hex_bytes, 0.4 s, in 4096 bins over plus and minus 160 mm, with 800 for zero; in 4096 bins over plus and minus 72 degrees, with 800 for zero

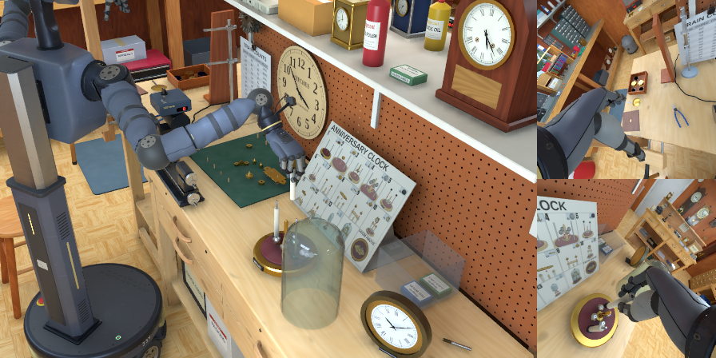R 70 844 1334, 4 100 -3, 69 -5 -72, 6, tips 15 35 124, 24 56 125, 6 57 125, -10 43 56, -22 42 51. L -581 654 2196, 0 100 0, -48 0 -88, 96, tips 15 12 123, 21 -106 124, 4 -106 125, -13 -107 122, -28 -104 102. Base. Camera 1111, 0 54 84, 100 0 0

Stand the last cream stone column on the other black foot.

658A697DC8037F8822FFF800800800800800800800800800800800800800800800800800800800800800000800800800800800800800800800800800800800800800800800800
